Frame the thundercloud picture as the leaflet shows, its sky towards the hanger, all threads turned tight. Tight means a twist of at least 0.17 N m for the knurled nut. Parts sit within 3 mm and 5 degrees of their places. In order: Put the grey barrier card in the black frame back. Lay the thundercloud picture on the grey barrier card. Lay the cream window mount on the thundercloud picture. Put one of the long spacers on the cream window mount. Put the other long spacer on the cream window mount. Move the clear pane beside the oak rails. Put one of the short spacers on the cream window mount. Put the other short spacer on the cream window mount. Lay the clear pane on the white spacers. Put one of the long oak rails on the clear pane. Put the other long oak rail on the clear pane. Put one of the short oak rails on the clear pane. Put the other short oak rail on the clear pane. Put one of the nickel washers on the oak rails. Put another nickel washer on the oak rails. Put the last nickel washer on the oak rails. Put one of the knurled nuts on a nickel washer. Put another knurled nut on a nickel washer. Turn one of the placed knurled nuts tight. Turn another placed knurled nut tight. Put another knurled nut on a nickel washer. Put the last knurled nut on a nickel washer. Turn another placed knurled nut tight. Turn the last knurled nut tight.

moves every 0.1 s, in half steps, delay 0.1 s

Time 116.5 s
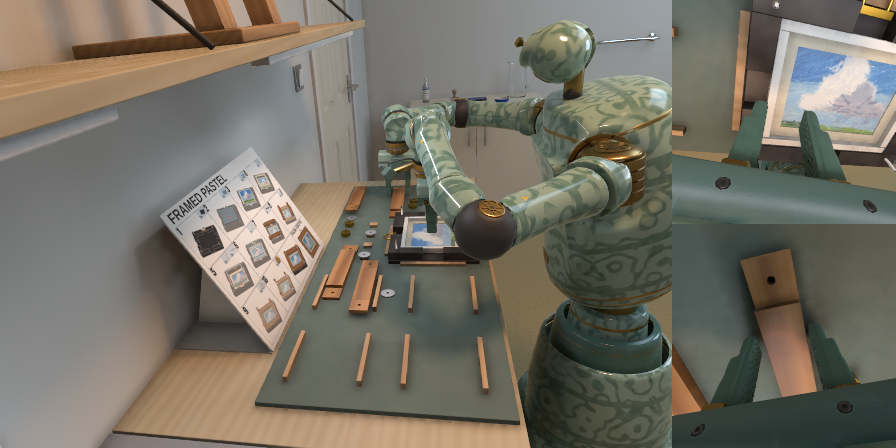C524 R536634593499600500598501482044e593585637 L543615491503599512521487597030e551585417

hold
R502498501500500500482
hold
hold
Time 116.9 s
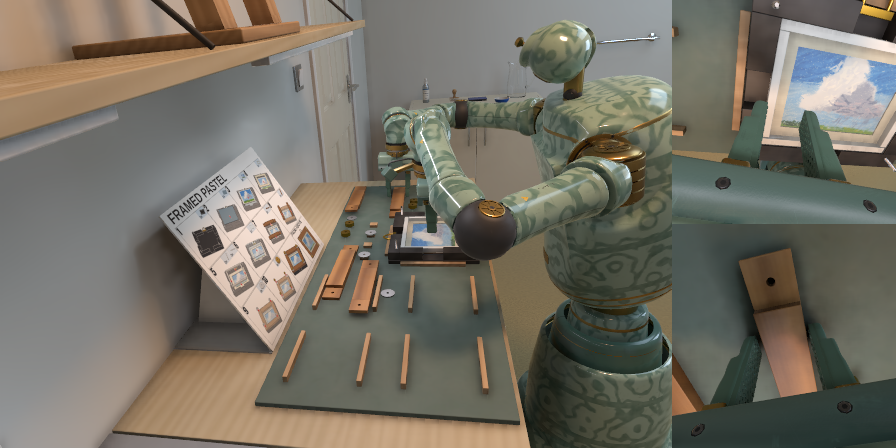C524 R536635593500600500598500482042e593586637 L543615491503599512521487597030e551585417

hold
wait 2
R500486500 L484500492497486501514
R500470500 L462500482497470501500
R503446499 L435500469496448500500
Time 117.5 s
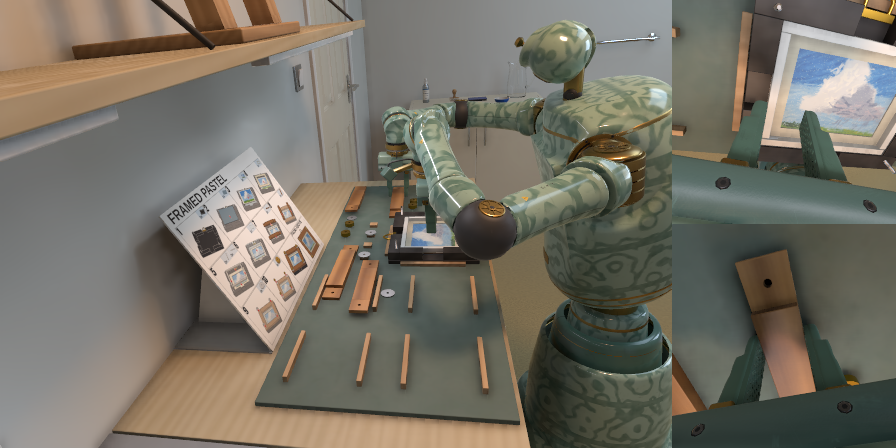C524 R536634593500600500598500482035e593585637 L542615490503599512517488598043e551584417

R503430493 L409500458494426500500
R505434474502500501500 L395500450492414499500
R506448449 L390500446492408499500
R508470420 L386500445492406499500
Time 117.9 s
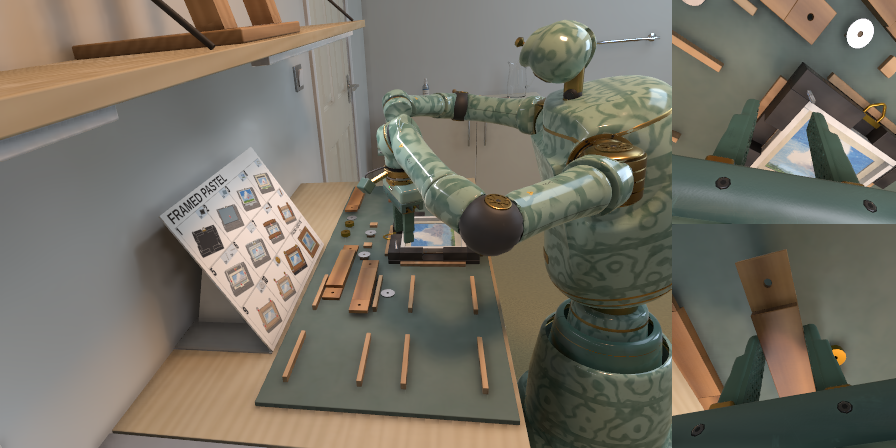C524 R537621591499600501598501482035e591578636 L524615482499600508468492594044e552581415

R510488399498500499500 L388500446492408499500
R512496387 L391500449493410497500
R514498383 L402500453494416498500
R514498383498500499500e445512424 L426498464496436499500
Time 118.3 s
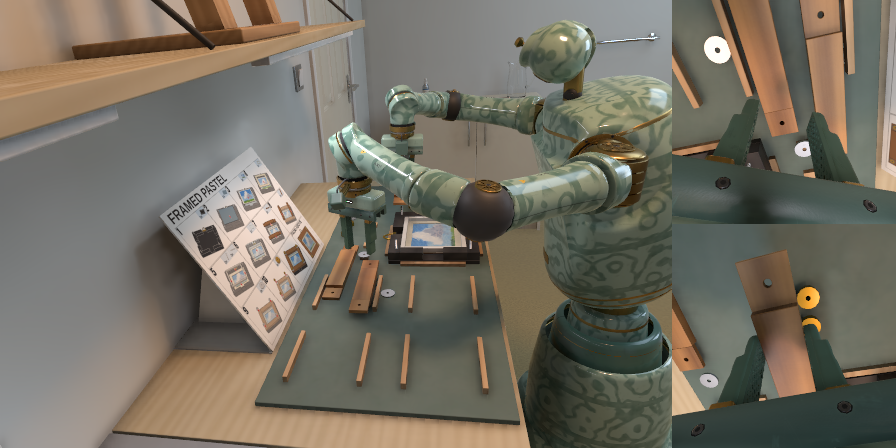C524 R538617570499600501598501481035e581576625 L500615471499600502415498553044e550577420

R513500385 L453498478498460499500
R513500385496500499500 L478498490497480501500
R510498388
R503502407
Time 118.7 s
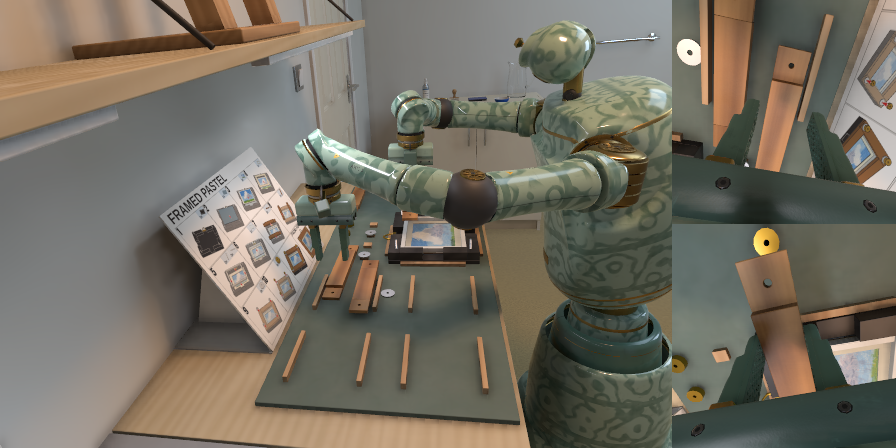C524 R540617545500600501598500481035e570578608 L488616465501600500402501521044e547575426

R494506430
R487506461
R485506484
hold
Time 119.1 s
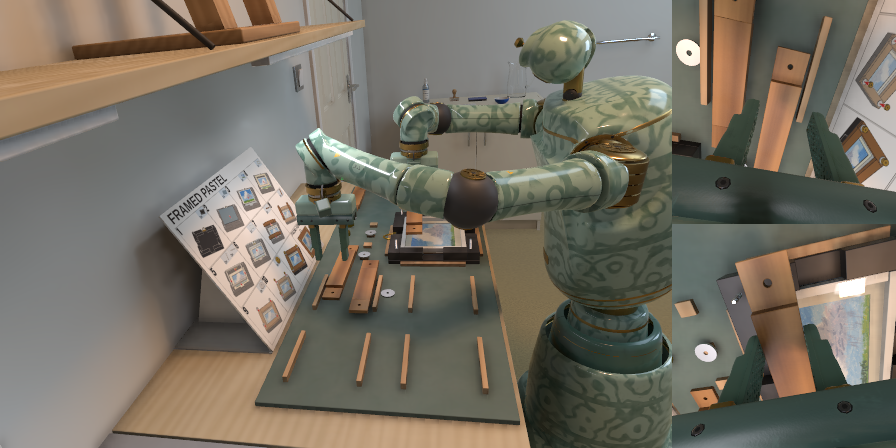C524 R539618529500600500598500481035e565578594 L488615465500600500402500521044e547575426

R498500499500500500500 L500498500
hold
hold
hold
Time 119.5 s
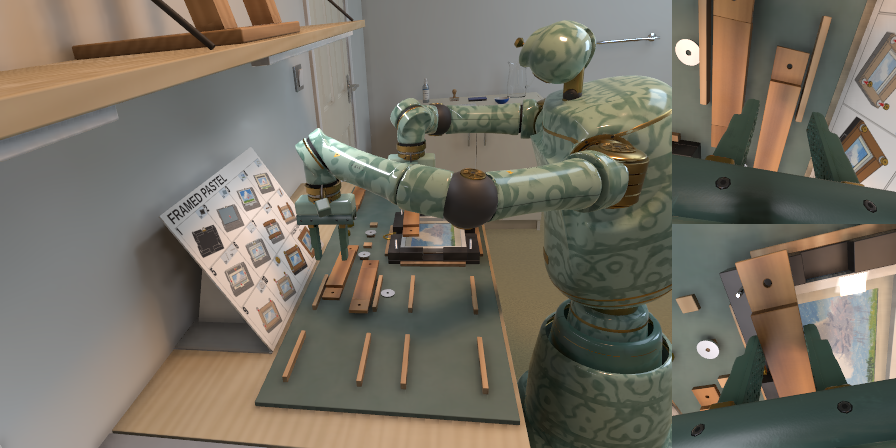C524 R537619529500600500598500481035e565579593 L488615465500600500402500521044e547575426

hold
R502498501
R501498503
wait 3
R492500499
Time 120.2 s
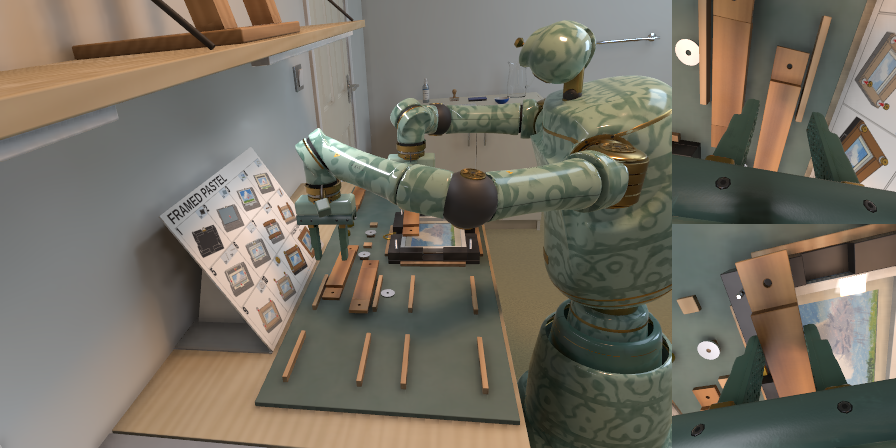C524 R537619529500600500598500481035e565579593 L488615465500600500402500521044e547575426

R482502497
R472502496501502498500
R467502496501504498500
R474504497
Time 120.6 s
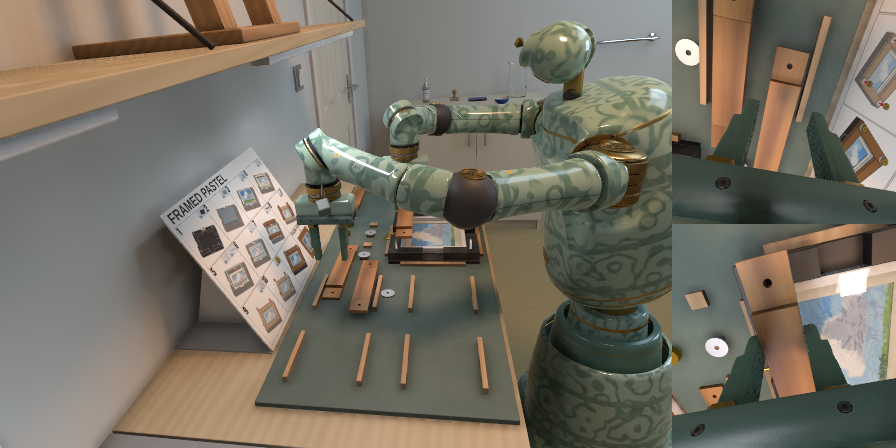C524 R533620529501600501598499480035e565578591 L488615465500600500402500521044e547575426

R486504497500500500500
R496506500
R500506500
R502508501
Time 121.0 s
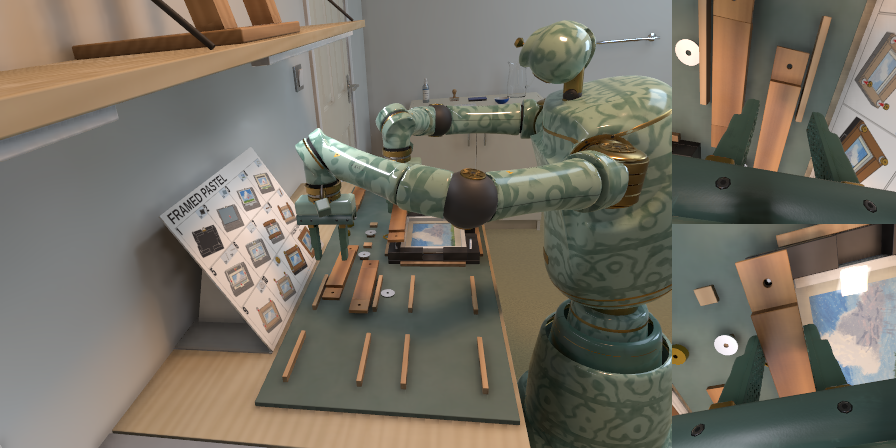C524 R530621528502600501598499480035e564578589 L488615465500600500402500521044e547575426

R502510501
R500514500
R500516500
R500516500
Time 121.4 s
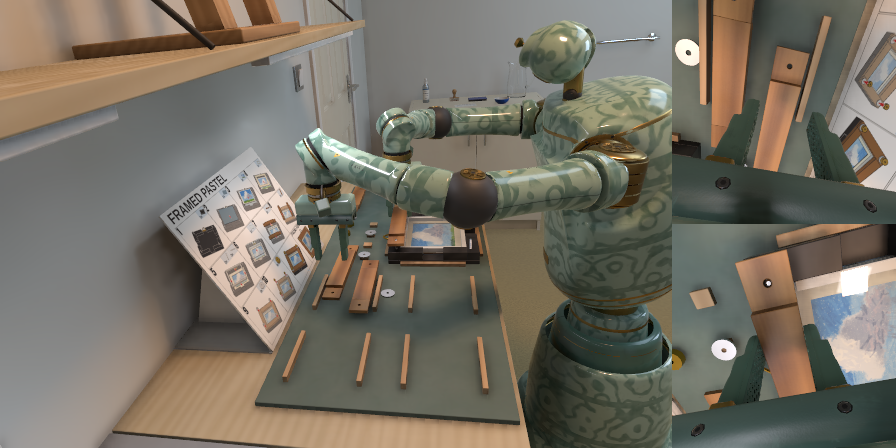C524 R530624528502600501598499480035e564580589 L488615465500600500402500521044e547575426

R500514500
R500510500
R500508500
hold
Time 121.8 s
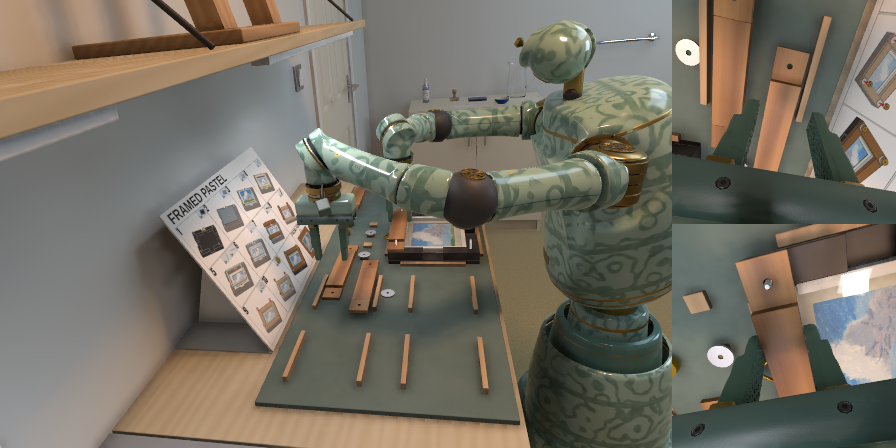C524 R529627528502600501598499480035e564582589 L488615465500600500402500521044e547575426

hold
hold
R500500500502500501510
hold
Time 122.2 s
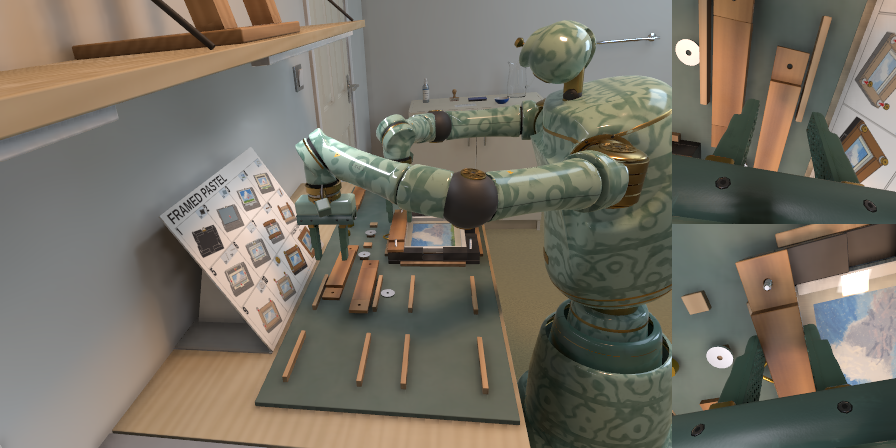C524 R529627528502600501598499480036e564583590 L488615465500600500402500521044e547575426

hold
R502498501
R502496501
R502494501
R502480501
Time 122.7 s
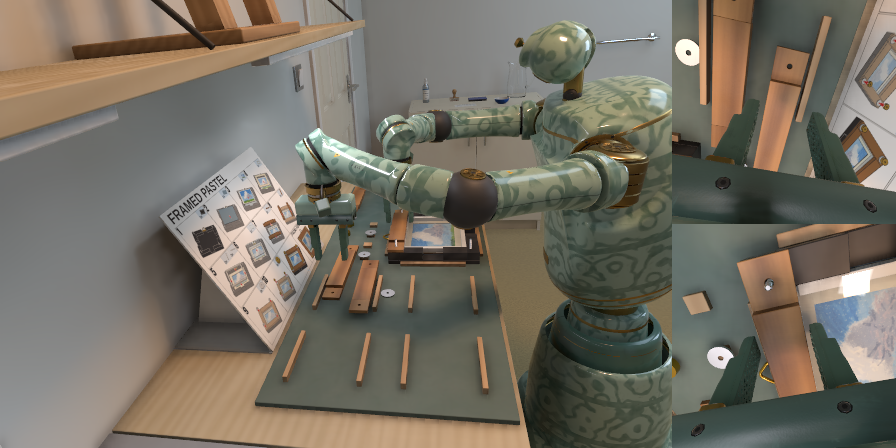C524 R529627528501600501598499480045e564582589 L488615465500600500402500521044e547575426

R502462501497500501500
R503454499
R503460499499500502500
R500472500
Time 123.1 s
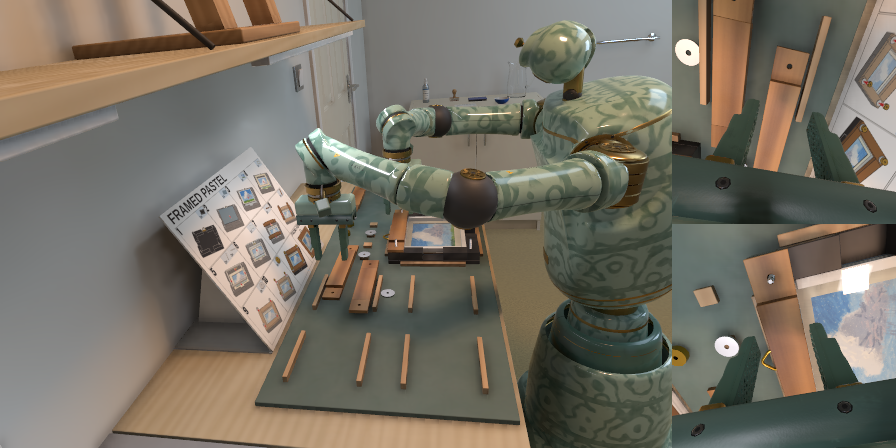C524 R529621528501600500598499480045e564578590 L488615465500600500402500521044e547575426

hold
hold
hold
L503514510
